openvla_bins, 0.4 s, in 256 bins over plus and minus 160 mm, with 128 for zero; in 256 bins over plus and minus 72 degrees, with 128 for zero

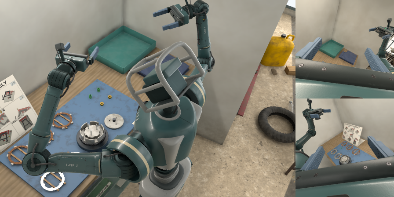R 58 -359 1435, -93 33 -15, -35 -67 65, 110. L -259 -199 1226, 23 -64 74, 97 17 -16, 110. Base. Camera 2233, 9 -69 -72

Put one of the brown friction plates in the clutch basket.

128 128 128 128 128 128 255 121 116 138 151 143 137 255 128 128 128
